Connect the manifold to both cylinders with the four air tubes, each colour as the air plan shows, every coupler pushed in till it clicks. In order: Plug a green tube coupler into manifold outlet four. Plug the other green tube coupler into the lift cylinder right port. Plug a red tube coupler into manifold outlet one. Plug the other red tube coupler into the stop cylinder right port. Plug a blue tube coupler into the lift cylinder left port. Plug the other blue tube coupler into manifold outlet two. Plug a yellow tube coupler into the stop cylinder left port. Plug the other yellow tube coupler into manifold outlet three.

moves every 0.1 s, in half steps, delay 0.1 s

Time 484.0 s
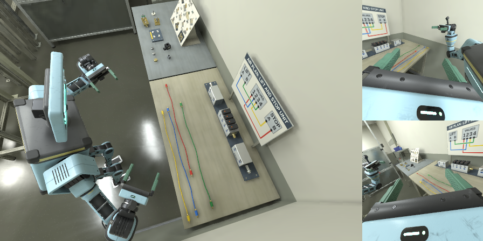C565 R466680277530506595595506470110e424749217 L404683390567507426426509433110e332745452

hold
R500494500 L500494500e495490503
R499478498e494478494 L499478498e487472506
R496462498502500499500e492462491 L496460498502500499500e483452507
R496450498e493450490 L496448498e486440507
R497444499e498442489 L498444501e487436506
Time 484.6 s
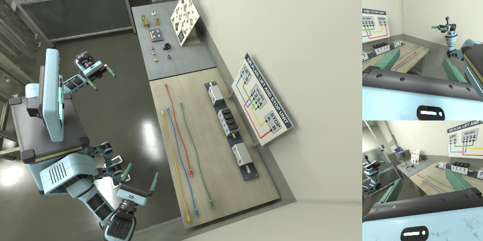C565 R466674276530505595595506470110e423744216 L404677390567507426426510434110e331738453

R500448500499500498500e496446493 L500448500499500498500e485442503
R500456500e492452496 L500456500e483448499
R503464501e491458497 L501464502e482452498
R504474502499500503500e487466499 L504474502499500503500e478460495
R504494502e488482500 L504494502e480478494
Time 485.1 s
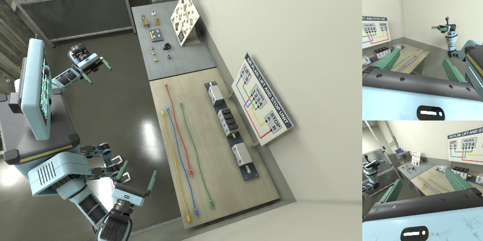C565 R466661276530505595595505470110e421730214 L403664390567507426426510434110e326723453

R504504502 L504504502
hold
hold
hold
hold
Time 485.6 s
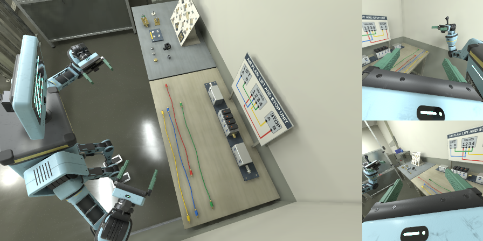C565 R466662277530506595595506470110e420728214 L404664391567507426426509434110e324720452

B504500498
B513501493
B524501488
B534501483
B542501479
B549501475
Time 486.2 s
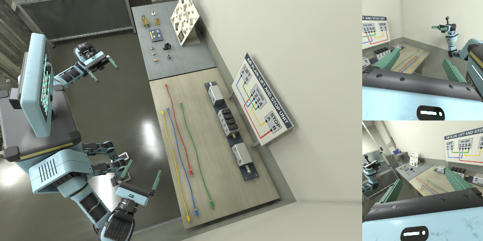C565 R474661278534506594594506466110e426728217 L417664394564507424423509437110e343720460

B555501471
B561501468
B566501467
B568501466
B568501465
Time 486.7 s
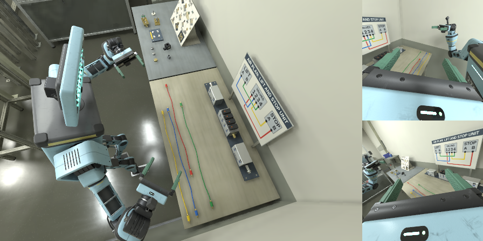C565 R493661278543506590590506457110e439728222 L448664399556507417417509445110e378720472

B567501465
B564501467
B561501468
B557501471
B550501475
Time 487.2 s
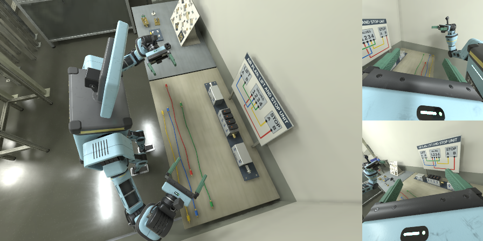C565 R518661276554506584584506446110e456728227 L489664402545507411411509456110e428720483

B542501479
B533501483
B524501487
B513501492
hold
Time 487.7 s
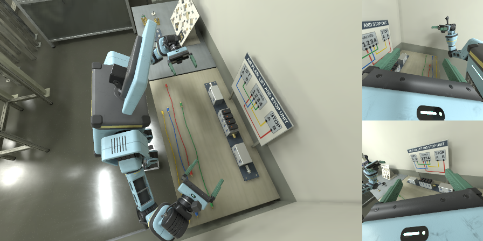C565 R534662273561506579579506439110e468728229 L514664401537507408407509463110e460720486

hold
hold
hold
hold
hold
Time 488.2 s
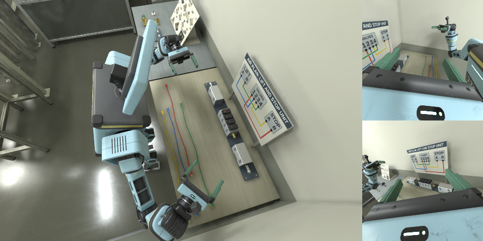C565 R533661272561506579579506439110e467728229 L514664400537507408407509463110e460720486

hold
R514508510494496499494 L497510499507500503494
R535520525486492497486 L500524500513500506486
R556534537478486493500 L501540502522500507500
R569546543473482492492 L499552503527500508492
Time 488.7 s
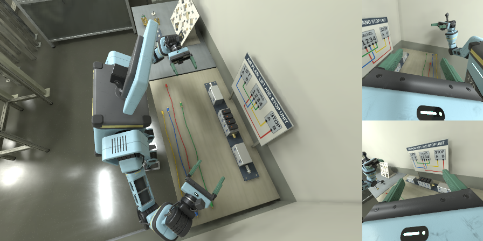C565 R536663275558509581581502441096e468726229 L514666400537513408407509464096e460719487

R575560541470482494500 L497554502528500510500
R574568535469482497491 L496554501529500512491
R571572525467482498500 L497556502531500511500
R566572514468482499492e539454501 L498556504531498511492
R558564505468482502500e548464511 L496556505531498511500
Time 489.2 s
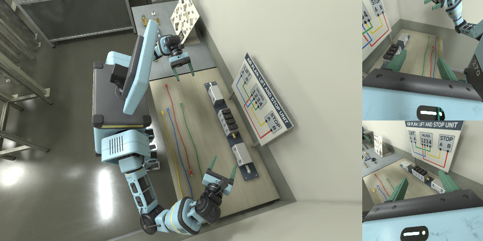C565 R556679285545530584589483458079e475714226 L513681401534539415406509467079e459714490

R548554500467484505492 L495554503531500511492
R535538499467486508500 L495554503531500511500
R525524498466488510492 L496554505531500511492
R516512495466490510500 L496552505531500511500
R509510492464492511492 L496554505531500511492
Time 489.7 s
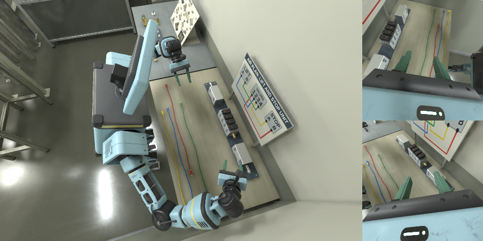C565 R568692286530557577595479479055e490706232 L512696402529565430405509469055e462709490

R506510487463496510500 L494552506529498512500
R503512483464500507492 L494550506529498512492
R500518478464502507500 L494550506531500511500
R500524471463504505492e503472498 L496550505530500509492
R499530465463504505500e496476493 L496550505530500509500
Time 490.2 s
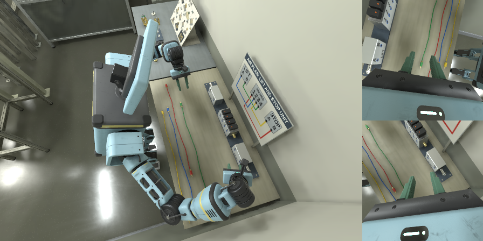C565 R569696282522581554598481489039e499699237 L510710403521585452405507471039e468706486

R497536459462502504497e492482491 L494550506531500511497
R496546457463502503500e488490489 L494548506531500511500
R492556452463502503500 L496548508529500512500e524484482
R488560448462498504500 L496546508528500510500e520472487
R485566445463496505500 L496548508531500511500e524468482
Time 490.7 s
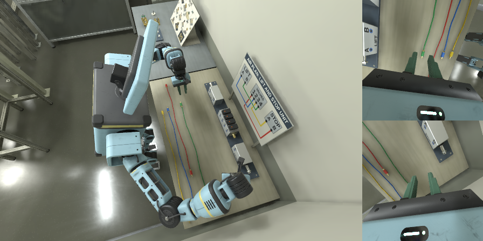C565 R569707271521595522598480493028e496695235 L509724405511597477404505473028e474703481

R481570443464494504500 L494546506531498511500e526468478
R475578440466490506500 L494546506531498511500e527470475
R468580440465488509500 L493546507528500510500e526472474
R462580439466486510500 L493546507528500510500e526472471
R456582440470482513500 L496546508531500511500e529474464
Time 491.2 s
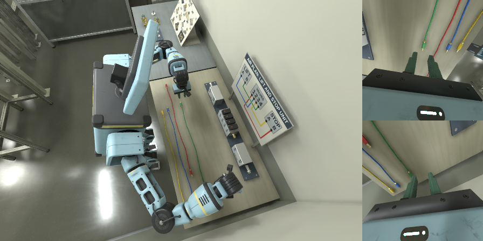C565 R562729254515598487599486508028e486698228 L507738407500600508404502473028e483694474

R453578443474480512500 L497542507528500510500e529476460
R454572449477482513500 L496538505525500510500e526476464
R459560460481486510500 L494534506522500507500e521478467
R476536478490492507500 L497522502512500504500e513480477
R490516492497496502500 L500510500506500501500e507484488
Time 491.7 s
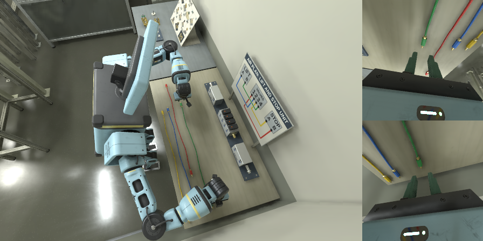C565 R551747241509595469597499524028e478697223 L506748409492595531404500474028e488689466

R499506498 Le502492496
L500500500
L500500500
hold
R501502502 L500504500
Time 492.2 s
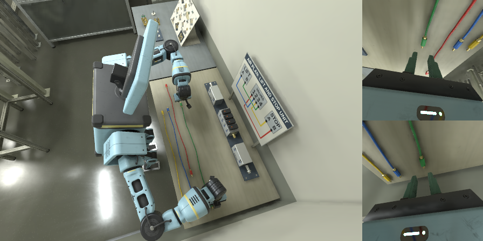C565 R550749240509594467597500526028e477696223 L506749409491594533404500474028e489687464

R502516503 L502518499e502496499
R502532503 L502536499498500501500e504492492
R503548505 L504552499e504508492
R504556507 L504560499498502501500
R503552505498498501500 L500554500
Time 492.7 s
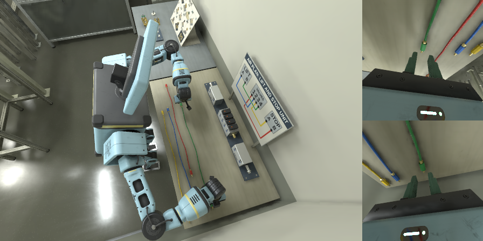C565 R551757241509594467597500526028e478699224 L507758409491594532403500474028e490689463

R501540502 L500540500
R500524500 L500524500
R499512498 L499514498
hold
R500502500
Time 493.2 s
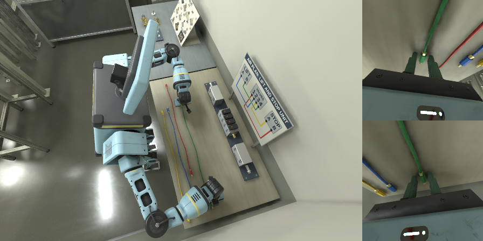C565 R551765241508594467596501526028e479701224 L507766409491594532403499475028e490693462

R500500500500500500472 L501500502500500500472
hold
L500500500
hold
hold
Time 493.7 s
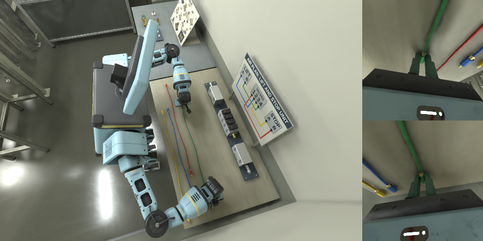C565 R551765241508594467596501526014e479701224 L507766409491594532403499474014e490693463

hold
R506488508502494499500 L506486501499508498500
R511474517502484499500 L514472503501516497500
R520460530500474500500 L525458505501524497500
R528456542500468500500 L534454504499532498500
R532462556500466500500 L542460509499536498500
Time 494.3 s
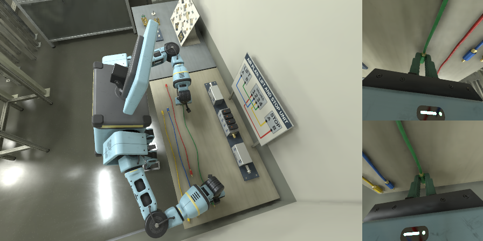C565 R554759246513594469592500540014e481701225 L511760409497594533401501488014e490687463

R535470568502464499500 L548470511499536498500
R536478570502464499500 L549478513498536497500
R536478572501462502500 L551476512499536496500
R536478572501464502500 L550478510499536496500
R537480574502464499500 L550478510498536497500
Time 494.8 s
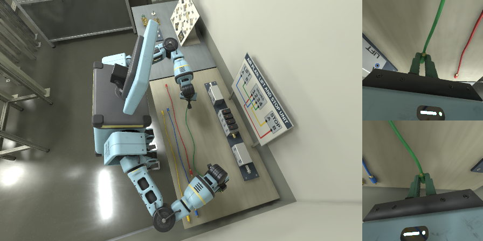C565 R563751265523594476573500569014e490705232 L523752413510595531403503522014e488682466

R531484580502464499500 L547482510499536498500
R524488587502464499500 L543486507499536498500
R516494597502464499500 L538492504498536497500e494490509
R512496605502464499500 L534496501498536497500
R508498610500464500500e544510548 L533498500499536496500
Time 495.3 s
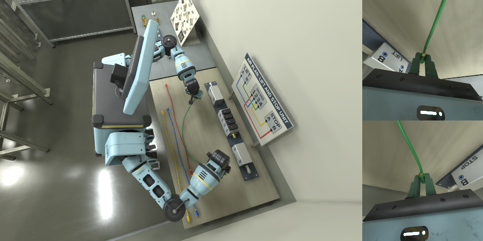C565 R569748285530594485549498587014e499708240 L534748415520595524414505551014e487680468

R508498610502464499500 L533498500499536496500
R505500609502464499500 L531500496499536498500
R501502610500464500500 L529502490499534498500
R493502610502464499500 L526502481498534497500
R488506609503466501500 L521504474498534497500
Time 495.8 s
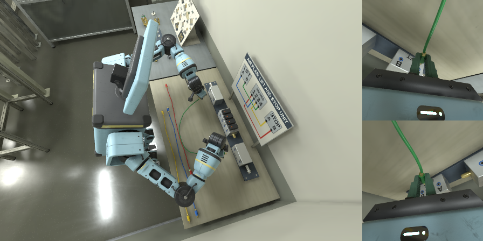C565 R570747315534594496517498599014e510711254 L543748414529595515436507576014e486680469

R487508607503466501500 L520506468498534497500
R487512604502466499500 L521510470499534498500
R493522591502466499500 L521522477499534498500
R500532572500470500500 L521532484498530497500
R508528548500480500500 L522526493499520498500
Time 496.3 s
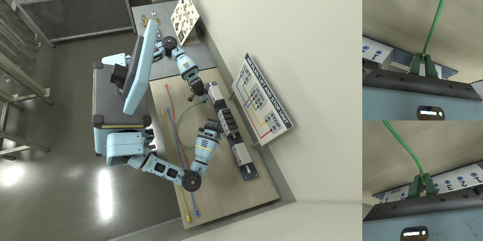C565 R567751343533594508484497599014e517714270 L549751407534594503464510593014e487683467

R513516527502488499500 L522516500499512498500
R514506510 L516506502
R507502503 L508502502
hold
hold
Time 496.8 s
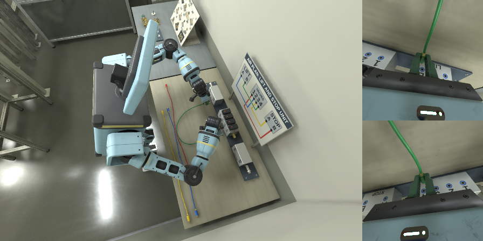C565 R569755350532594512474497596014e518715275 L554755406535594499474511596014e488686467

hold
R508496497 L503500505
R514494493 L506500513
R518494491 L508500516
R519496492499500498500 L511500517
R518498498 L515500512
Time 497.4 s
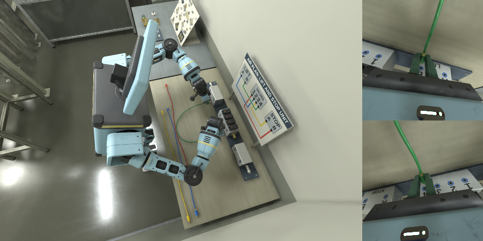C565 R572754349532594512474497596014e519715275 L555755408535594499474511596014e488687467

R518500502 L517500508501500502500
R518500505 L518500505
R518500505 L517500503500500500500
R517500503 L517500503
R514498503 L514500503
